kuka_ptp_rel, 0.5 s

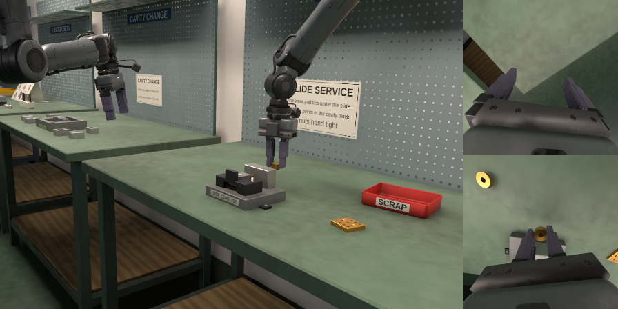R joints 44 63 -92 100 -49 -26 -46, 312 -357 78, 0 0 -100, -28 -96 0, 25. L joints -4 -5 -7 107 13 -97 87, 427 164 180, 11 -13 -98, -99 -6 -10, 94. Torso joints 648. Base. Camera -834 -458 336, 96 19 -20, 20 -98 2

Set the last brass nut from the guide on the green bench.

R: PTP_REL {A1 -2.11, A2 -5.43, A3 -2.82, A4 -9.45, A5 6.29, A6 1.71, A7 -0.90}
R: GRIP(0.0)
L: PTP_REL {A1 0.02, A2 -0.04, A3 0.01, A4 -0.12, A5 0.00, A6 0.11, A7 -0.02}
